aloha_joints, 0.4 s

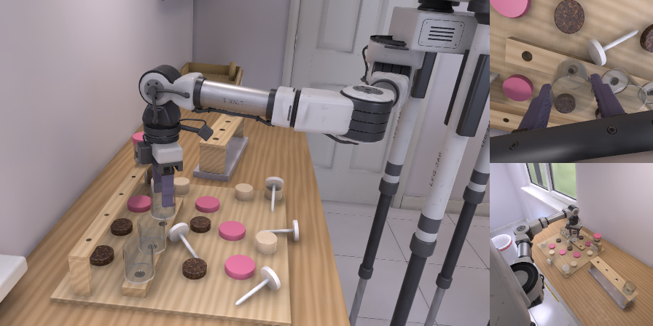R joints -73 91 88 81 89 93 142, 740 319 101, 0 0 -100, -49 87 0, 51. Torso joints 677. Base. Camera 563 1037 515, 2 -91 -42, -100 -5 7
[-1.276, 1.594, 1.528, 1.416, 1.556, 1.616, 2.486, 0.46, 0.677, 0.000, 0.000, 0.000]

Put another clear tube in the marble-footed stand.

[-1.275, 1.678, 1.448, 1.596, 1.460, 1.689, 2.294, 0.41, 0.677, 0.000, 0.000, 0.000]
